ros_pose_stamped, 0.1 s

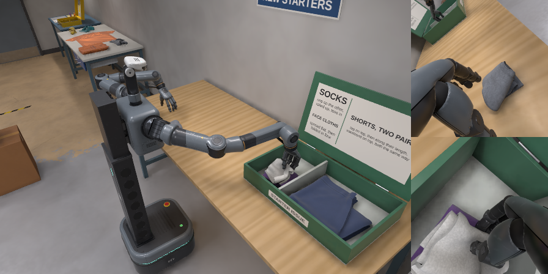R 607 -573 71, -39 0 -92, 92 2 -39, 6, tips 18 40 122, 25 62 125, 6 63 125, -13 56 121. L 346 328 129, 0 0 -100, -20 98 0, 96, tips 17 13 122, 29 -105 124, 6 -107 125, -18 -107 121. Base. Camera -310 -1376 1076, 40 72 -56, 85 -52 -6
right_pose: {position: {x: 0.6068, y: -0.5728, z: 0.0707}, orientation: {x: -0.686, y: -0.699, z: 0.142, w: 0.142}}
right_gripper: {position: 0.0062}
right_thumb: {thumb_x: 0.0183, thumb_y: 0.0397, thumb_z: 0.1215}
right_index: {index_x: 0.0249, index_y: 0.0622, index_z: 0.1247}
right_middle: {middle_x: 0.0056, middle_y: 0.0628, middle_z: 0.1252}
right_ring: {ring_x: -0.0134, ring_y: 0.0561, ring_z: 0.1212}
left_pose: {position: {x: 0.3457, y: 0.3282, z: 0.1286}, orientation: {x: -0.098, y: 0.995, z: -0.001, w: 0.001}}
left_gripper: {position: 0.0960}
left_thumb: {thumb_x: 0.0167, thumb_y: 0.0128, thumb_z: 0.1219}
left_index: {index_x: 0.0289, index_y: -0.1047, index_z: 0.1239}
left_middle: {middle_x: 0.0056, middle_y: -0.1069, middle_z: 0.1249}
left_ring: {ring_x: -0.0180, ring_y: -0.1071, ring_z: 0.1211}
base: {forward: 0.0000, left: 0.0000, turn_left: 0.000}

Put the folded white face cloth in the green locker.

right_pose: {position: {x: 0.6073, y: -0.5727, z: 0.0726}, orientation: {x: -0.684, y: -0.700, z: 0.143, w: 0.145}}
right_gripper: {position: 0.0000}
right_thumb: {thumb_x: 0.0224, thumb_y: 0.0738, thumb_z: 0.1024}
right_index: {index_x: 0.0230, index_y: 0.0374, index_z: 0.1139}
right_middle: {middle_x: 0.0056, middle_y: 0.0480, middle_z: 0.1183}
right_ring: {ring_x: -0.0134, ring_y: 0.0546, ring_z: 0.1214}
left_pose: {position: {x: 0.3459, y: 0.3283, z: 0.1286}, orientation: {x: -0.098, y: 0.995, z: -0.001, w: 0.001}}
left_gripper: {position: 0.0959}
left_thumb: {thumb_x: 0.0166, thumb_y: 0.0129, thumb_z: 0.1221}
left_index: {index_x: 0.0290, index_y: -0.1059, index_z: 0.1238}
left_middle: {middle_x: 0.0056, middle_y: -0.1065, middle_z: 0.1248}
left_ring: {ring_x: -0.0178, ring_y: -0.1071, ring_z: 0.1212}
base: {forward: 0.0000, left: -0.0001, turn_left: 0.000}
